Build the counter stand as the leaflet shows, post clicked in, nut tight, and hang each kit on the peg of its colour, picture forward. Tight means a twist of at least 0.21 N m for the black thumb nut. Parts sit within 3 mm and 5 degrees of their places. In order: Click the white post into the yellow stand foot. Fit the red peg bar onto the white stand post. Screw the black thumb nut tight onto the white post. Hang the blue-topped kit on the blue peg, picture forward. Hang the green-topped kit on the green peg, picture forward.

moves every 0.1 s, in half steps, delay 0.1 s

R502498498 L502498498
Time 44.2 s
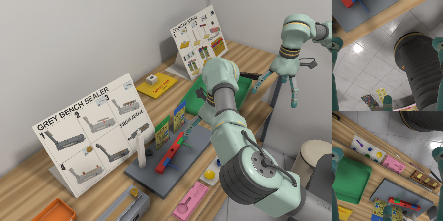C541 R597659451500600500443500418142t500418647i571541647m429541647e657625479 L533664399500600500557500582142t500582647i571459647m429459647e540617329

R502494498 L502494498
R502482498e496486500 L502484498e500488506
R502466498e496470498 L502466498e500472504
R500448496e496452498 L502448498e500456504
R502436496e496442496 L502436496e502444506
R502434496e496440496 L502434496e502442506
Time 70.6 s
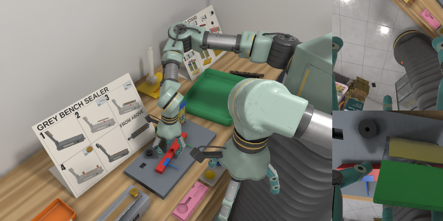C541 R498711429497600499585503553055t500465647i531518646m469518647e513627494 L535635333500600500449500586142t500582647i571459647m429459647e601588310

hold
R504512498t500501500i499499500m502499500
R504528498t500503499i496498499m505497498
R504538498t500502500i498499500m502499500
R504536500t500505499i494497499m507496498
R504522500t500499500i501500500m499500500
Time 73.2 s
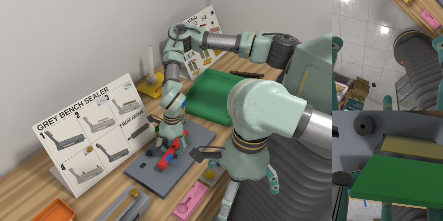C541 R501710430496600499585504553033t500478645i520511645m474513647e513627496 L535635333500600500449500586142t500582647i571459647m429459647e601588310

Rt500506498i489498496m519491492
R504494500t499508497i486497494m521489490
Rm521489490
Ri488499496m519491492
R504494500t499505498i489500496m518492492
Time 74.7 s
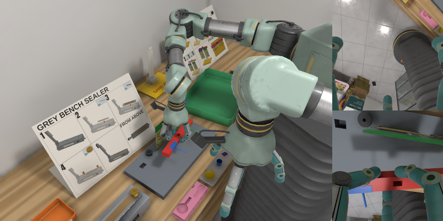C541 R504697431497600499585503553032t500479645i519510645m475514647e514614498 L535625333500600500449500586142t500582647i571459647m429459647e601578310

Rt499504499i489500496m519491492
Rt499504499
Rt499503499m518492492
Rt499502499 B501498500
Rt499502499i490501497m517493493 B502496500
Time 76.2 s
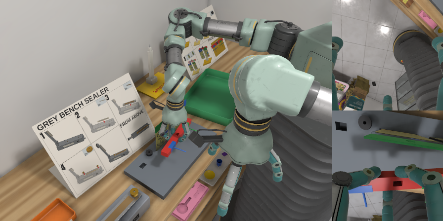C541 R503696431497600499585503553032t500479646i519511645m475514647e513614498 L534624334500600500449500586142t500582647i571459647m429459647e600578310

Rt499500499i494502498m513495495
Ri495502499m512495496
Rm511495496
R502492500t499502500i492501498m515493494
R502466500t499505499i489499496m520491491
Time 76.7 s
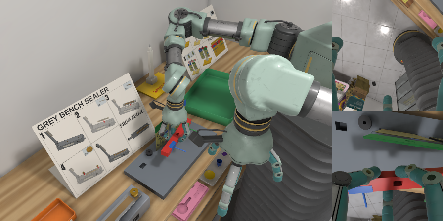C541 R503696431497600499585503553032t500479645i520511646m475514647e513614498 L534624334500600500449500586142t500582647i571459647m429459647e600577310

R502434500t499505498i487499495m521490490
R502400506500502500500t499504498i489499496m518493493
R501384518500504500500t499502499i490501497m516493494
R493392553500508500500t499501500i491501497
R485416587500512500500t499501500
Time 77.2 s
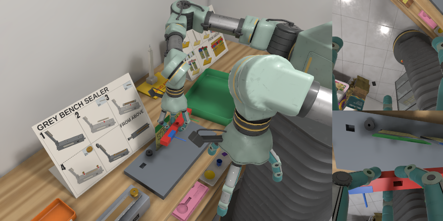C541 R503681433496600498586504551031t500479645i519510645m476514647e515608501 L534624334500600500449500586142t500582647i571459647m429459647e600577310

R477440614500514500500t499501500
R472456626500512500500
R470462630500510500500i492501498m515494494
R468464630500510500500
R470466628502510500500t499501499i493502498m514494494
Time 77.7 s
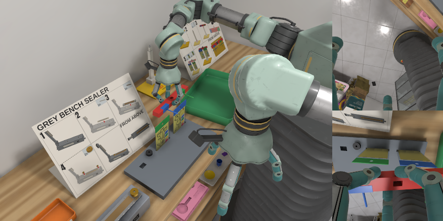C541 R496669460496600498590504543032t500479646i519510645m476514647e529606525 L534624334500600500449500586142t500582647i571459647m429459647e600578310

R468468628502510500500m513495495
R470470630502510500500t499500500
R468472632500510500500t499501499i492501497m515494494
R468474632500510500500t499503499i490500496m518492492
R468478632500508500500t499503499m518493493
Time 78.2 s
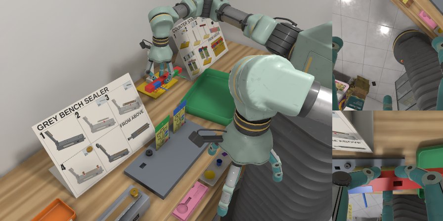C541 R489663487496600498593504537032t500479645i519510645m476514647e542612538 L534624334500600500449500586142t500582647i571459647m429459647e600578310

R468482632502508502500t499504499i488500496m520491491
R468484632502508502500t499504499i487500496
R468488634502508502500t499504499i488500496m519492492
R468490634502508500500t499503499
R468494634502506500500t499502499i489501497m518492493
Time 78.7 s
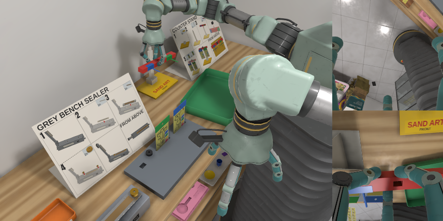C541 R483661512496600498595505532031t500480645i519510645m476514647e548616542 L534624334500600500449500586142t500582647i571459647m429459647e600578310

R468494632502506500500t499501499i490501497m517493493
R468496634502506500500t499501500i491502498m516493494
R468496632502506502500t499501500
R468496628502506502500t499502500i490501497
R471494616502506502500i491501497
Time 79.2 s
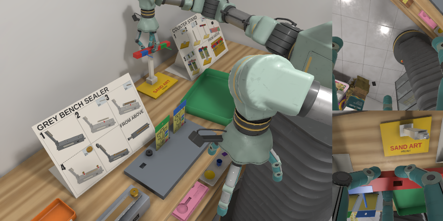C541 R475661543496600498596504527032t500479646i519510646m476514647e547615542 L534624334500600500449500586142t500582647i571459647m429459647e600578310

R478494594t499501499i492501497m515494494e456466465 Le492502504
R484494567502504502500i493502498m513494495
R490490539t499500499i494502498
R494490530t500503499i494497498m511493496
Rt500506498i491496496m514492495
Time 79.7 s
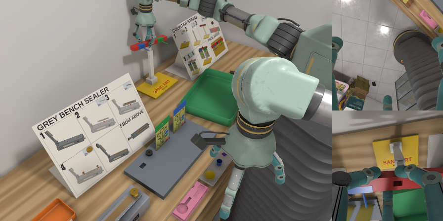C541 R472661555492600502597507525032t500479645i520510645m476514647e543613539 L535625332500600500449500586142t500582647i571459647m429459647e600578310

R497496516t500507497i489495495m516491493
hold
R500506494492492495500t500505498i491498497m515491494 B500500499
Ri492499497 B500500502
R498502494494500492500
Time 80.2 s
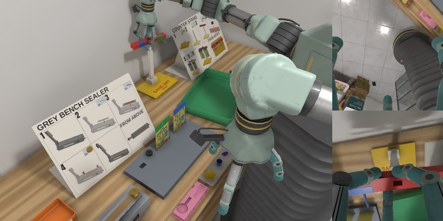C541 R471661558488599506597511523029t500480645i518506644m476514647e546615541 L535624334500600500449500586142t500582647i571459647m429459647e600578311

Rt500505498
hold
R510502497t500504498m514492494
R527496486t500504499i493500498m513492495
R546492469i494501498
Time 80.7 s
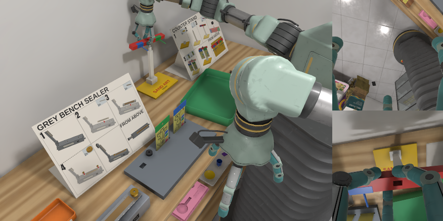C541 R471661557489599506597510524029t500480645i518506644m476514647e546615541 L535624334500600500449500586142t500582647i571459647m429459647e600578310

R559494448494500492500
R564502430496500494500t500503498m512493495
R553524417498498492500t500502499i495501499m511493496
R536548408497496490500i496502499m510494496
R522566402497494490500t500503499i495501498m511493495
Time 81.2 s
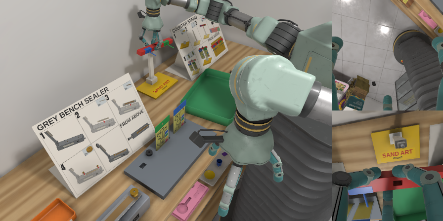C541 R480663545493600503597506525030t500479645i518506645m476514647e553621546 L535624333500600500449500586142t500582647i571459647m429459647e601578310

R516574401497494490500i494501498
R514576401497494490500m512493496
R516576401497494488500t500504498i494500498m512493495
R516576401497494488500i493500498m513493495
R516576403497494490500
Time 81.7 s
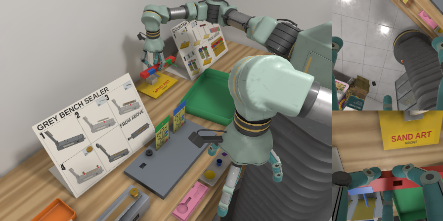C541 R483681522502600503596497529029t500480644i518506644m476514647e550620543 L534625334500600500449500586142t500582647i571459647m429459647e600578310

R515580411498496492500t500504499m513492495
R513584421498496492500i492499497m514491494
R510588437e452494463 Le492502504
R509590453498498496500i493500497e458504463
R510590469i494501498m512492495e464514468
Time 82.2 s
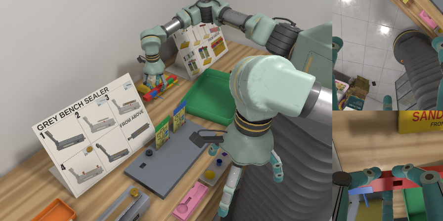C541 R485699507508600502594492532029t500480645i518506644m476514647e540617537 L534624333500600500449500586142t500582647i571459647m429459647e600578310

R509590481t500503499i495501499m512493496e468516468
R507580490m511493496e474518474
R506568496i495502499
R504544496t500502499i496502499m510494496 L504498500
hold
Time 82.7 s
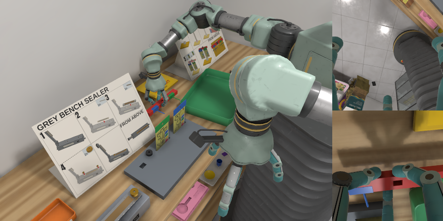C541 R486716504508600502594492532030t500480645i518507645m476514647e535621532 L535624333500600500449500586142t500582647i571459647m429459647e600578310

Rt500501499m509494496
R504496500
Rt500502499m510494496
Rt500504499i493500498m512493495
Rt500506498i492499497m514492494
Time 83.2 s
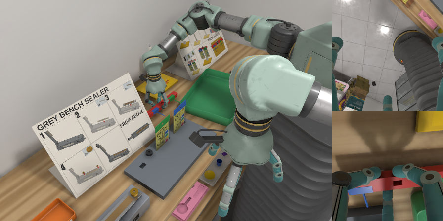C541 R486717504508600501594492532030t500479645i519507645m476514647e535621532 L535624334500600500449500586142t500582647i571459647m429459647e600578310

R502496500
R496504504504500502500t500505498
R493514510506500504500t500503499i494500498m513492495
R491520515508500505500i494501498m512492495
R493522514508500503500i495501498
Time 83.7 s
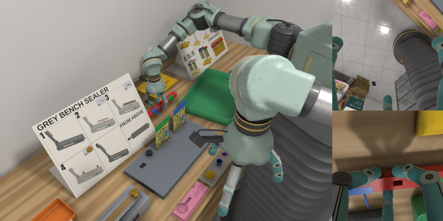C541 R485719505507600503594493532029t500480645i518506644m476514647e534621531 L535624334500600500449500586142t500582647i571459647m429459647e600578310

R495518510t500502499m511493496
R498514504504500502500i496502499
R502508502
Rt500503499i495501499
Rt500504499i494500498m512493495
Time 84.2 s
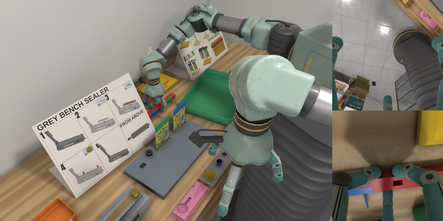C541 R484723507505600507595493532030t500479645i519506644m476514647e533623529 L534624334500600500449500586142t500582647i571459647m429459647e600578310

Ri493500498
hold
Rt500503499i494501498
Rt500502499i497501499m506496498
Rt500501500i499500500m501500500
Rt500499500i501501500m499501500
Rt500497500i502502500m498501500
Rt500495500i504502500m497501500
Rt500491501i508506501m495503500
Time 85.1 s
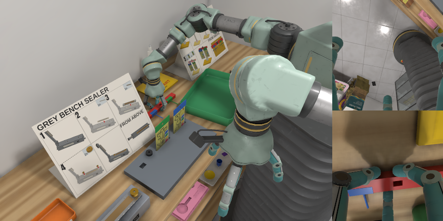C541 R484723507505600507595493532035t500477645i521507644m473516647e533623529 L534624334500600500449500586142t500582647i571459647m429459647e600578310

Rt500491501i508507501
Ri506507502m499500500
hold
Rt500498501i501503501
Rt500497500i502503500m499500499
Rt500497500
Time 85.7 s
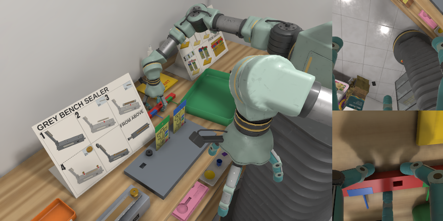C541 R484723507505600507595493532050t500467646i528516647m471517647e533623529 L535624334500600500449500586142t500582647i571459647m429459647e600578310

Rt500498500
hold
R502488500
R504472500500506502500
R506462500500514502500
R508466500498528504500
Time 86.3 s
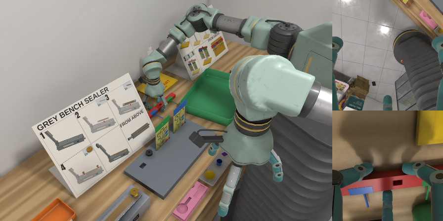C541 R484722507505600507595493531054t500465646i530517646m470517646e533622530 L534624334500600500449500586142t500582647i571459647m429459647e600578310

R510476499498538504500
R512484501498544504500
R512490501498544504500i501500500
R512492501498544504500
R512494501498544504500
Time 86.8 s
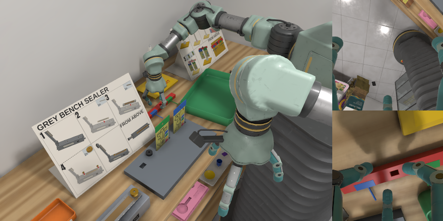C541 R486717507504600505600496507054t500465646i530518646m470517646e537621533 L535624334500600500449500586142t500582647i571459647m429459647e600578310

R512494501498546504500
R512496501498546504500
R512496503498546504500
R510496501498544504500t500499500m499501500
R510496501498544504500
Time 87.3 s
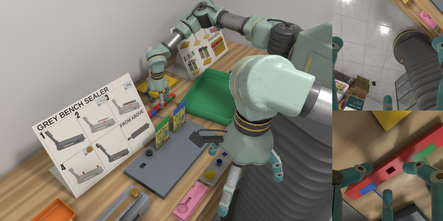C541 R488717508502600502596499471055t500465646i531517646m470517646e540621536 L535624334500600500449500586142t500582647i571459647m429459647e600578310

R512496501498544502500
R512496501498544502500
R510496501498538502500
R508496500498524502500
hold
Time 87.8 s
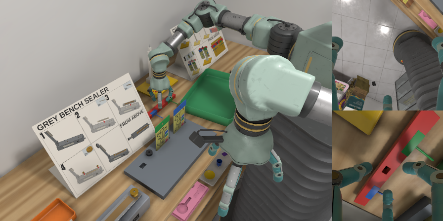C541 R489717508500600501584500445056t500464646i531517646m469518646e542621538 L535624334500600500449500586142t500582647i571459647m429459647e600578310

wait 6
R504496500
hold
hold
R504512500500502500500t500501500i498499500m502499500
R504526500t500506498i492496498m507496498
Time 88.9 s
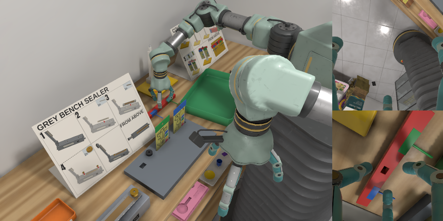C541 R490717508500600500581500441056t500464646i531517646m469518646e542621538 L535624334500600500449500586142t500582647i571459647m429459647e600578310

R504536500500502500500t500502500i498499500m502499500
R504534498t500508498i490494497m510494497
R504522500t500499501i502501501m499501501
hold
Ri505503502
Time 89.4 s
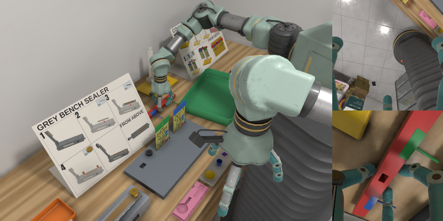C541 R490723508500600500580500441041t500470645i523514645m476514645e540622536 L534624334500600500449500586142t500582647i571459647m429459647e600578310

Rt500503501i498499501m502499501
Rt500511500i491495500m509494500
Rt500507500i495497500m504497500
Rt500507498i491495497m509495497
Rt500515493i481488490m519488490
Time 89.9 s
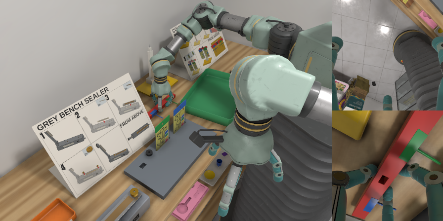C541 R490724508500600500580500441038t500473647i523514647m477514647e540623536 L535624334500600500449500586142t500582647i571459647m429459647e600578310

Rt500524487i471482480m529482481
Rt500525486i475482482
Rt500528486i479483484m520483485
Ri485483489m514484489
Ri486483489
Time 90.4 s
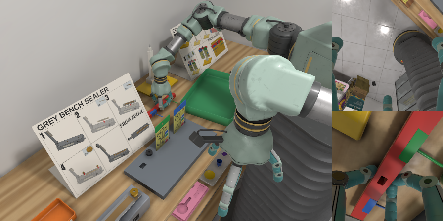C541 R490724508500600500580500441019t500474646i506512640m494512640e540623536 L534624334500600500449500586142t500582647i571459647m429459647e600578310

hold
hold
R502468498t500526488i488483489m513484489
R502438500
R500402506m512484489
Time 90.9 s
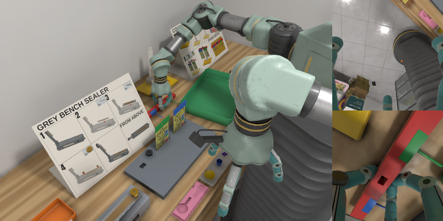C541 R490723508500600500580500441019t500474646i506512641m494512641e540622536 L534624334500600500449500586142t500582647i571459647m429459647e600578310

R499382516
R496374532502500502500t500525489i489484490m510484490
R491376549i490484490
R488382561t500524489m510485491
R484386569502498502500i491484491m509485491e527500514
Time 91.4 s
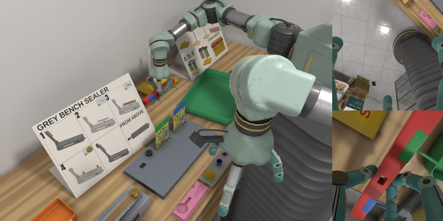C541 R489701513499600501580501441019t500473646i506511641m494511641e549619543 L535624334500600500449500586142t500582647i571459647m429459647e600578310

R484388573e521500511
R485388575e512500505
R485390579502500502500e504496502
R485394581502500502500t500523490i492484492m508485492
R483402589504498502500
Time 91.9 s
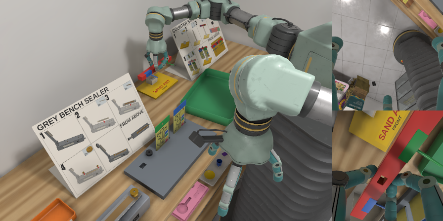C541 R484676530498600501581503441019t500473646i506511641m494511641e555618547 L534624334500600500449500586142t500582647i571459647m429459647e600578310

R480412593
R476436602504498502500
R476464606
R482486593i493484492m507485493
R487496575502498502500
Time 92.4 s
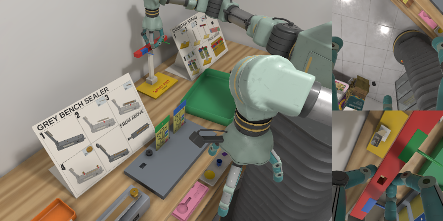C541 R480662548497600503581504442019t500473646i506511641m494511641e552616545 L535624334500600500449500586142t500582647i571459647m429459647e600578310

R493498545
hold
hold
R504496500t500523490i494485493m506486493
hold
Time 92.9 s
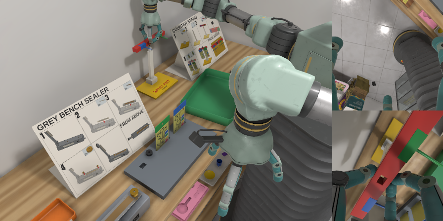C541 R478662558496600503582505443019t500473647i506511641m494510641e549616543 L534624334500600500449500586142t500582647i571459647m429459647e600578310

hold
R504498500
R504502500500502502500
R504506500500502504500m505485494
R504508500500502506500
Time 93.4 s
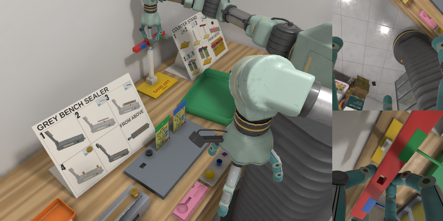C541 R478663558496600503581505442019t500473647i506510641m494510641e549616543 L534624334500600500449500586142t500582647i571459647m429459647e600578310

R504510500
R504510500
R504508500t500522490i495485493
R504508500
R504508500m504486494
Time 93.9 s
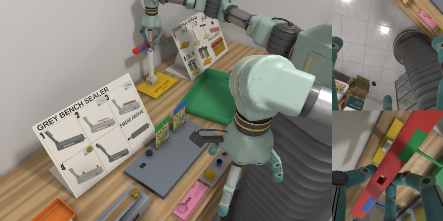C541 R478666559494600504581507442019t500472647i506510641m493510641e551616544 L535624334500600500449500586142t500582647i571459647m429459647e600578310

R504510498
R504510500t500523490i495485493m505486493
R504510500
R504508500
R504508500
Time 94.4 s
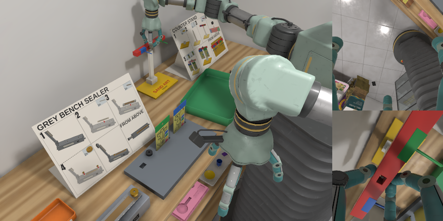C541 R478669559494600504581507442019t500472647i506510641m493510641e551617545 L535624334500600500449500586142t500582647i571459647m429459647e600578310

R504508498
R504494500t500524489i494484492m506485493
hold
hold
hold
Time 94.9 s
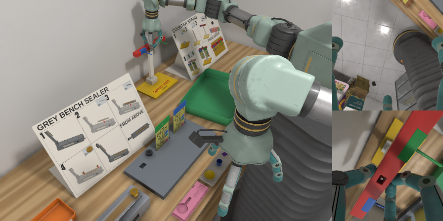C541 R478669559494600504581507442019t500472647i506510641m493510641e552617545 L534624334500600500449500586142t500582647i571459647m429459647e600578310

hold
hold
R504498498t500525489
R504502498
R504506498i495483493
R504510498m505484493
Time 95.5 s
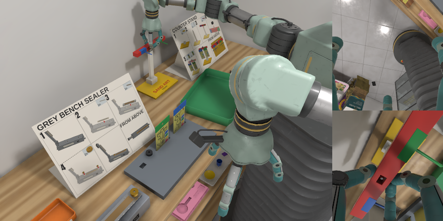C541 R478669559494600504581507442019t500472647i506510641m493510641e552617545 L535624334500600500449500586142t500582647i571459647m429459647e600578310

R504510500
R504510498
R504508498
R502508498
R502508500
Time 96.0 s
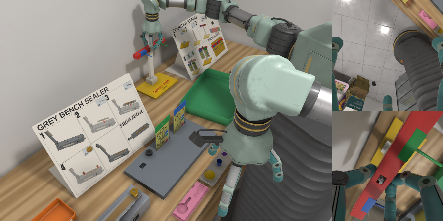C541 R478673558494600504581507442019t500472647i506510641m493510641e552617545 L534624334500600500449500586142t500582647i571459647m429459647e600578310

Rt500524489i496484493m504485494
hold
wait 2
Rt500515494i495494496m503491496
Rt500503499i500498499m500498499
R504496498t500499500i501500500m499501500
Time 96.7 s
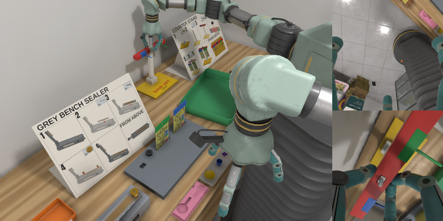C541 R478674558494600504581507442019t500472647i506510641m493510641e552617545 L535624333500600500449500586142t500582647i571459647m429459647e600578310

Rt500497500i503501500m498501500
Rt500497500i503501501m497501501
Rt500494500i510504502m490504502
Rt500494500i517505504m485505504
Rt500498500i516504504m485504504
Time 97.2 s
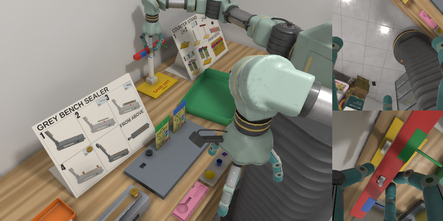C541 R478674558494600504581507442031t500466647i512513642m487513642e552617545 L534624334500600500449500586142t500582647i571459647m429459647e600578310

Rt500502500i512502503m489502503
Rm493501502
Rt500500499i505502501m494502501
Rt500499500i504502501
hold
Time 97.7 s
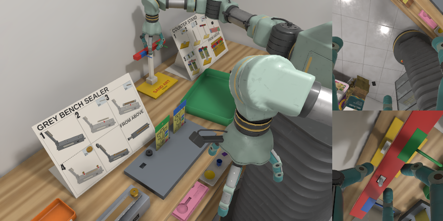C541 R478674558494600504581507442050t500466646i528517646m472517646e552617545 L535624334500600500449500586142t500582647i571459647m429459647e600578310

hold
R504484500i501500500m499500500
R504454498
R501430482500502500500
R497426444500508500500
R494442404500514498500t500501500
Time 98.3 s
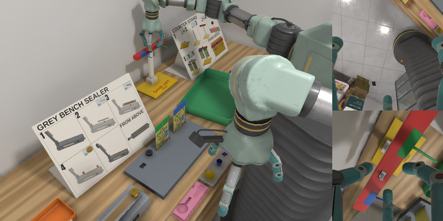C541 R478668558493600504581507442054t500465647i530518647m470518646e552616545 L534624334500600500449500586142t500582647i571459647m429459647e600578310

R496468374500520498500
R499488360500524496500
R505502355500526496500
R507508353500528496500i499499500m501499500
R509510353500528496500
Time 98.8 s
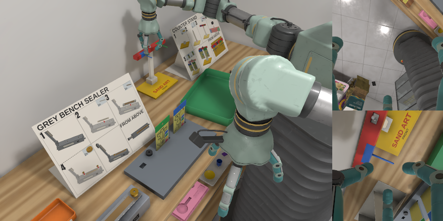C541 R477662534495600505572507431053t500466647i530518647m470518646e548616543 L534624333500600500449500586142t500582647i571459647m429459647e600578310

R509510353500528496500
R509510353500528498500
R509510353500528498500t500501500i499500500
R509512353500528498500e436496442 Le492502504
R509512353500528498500
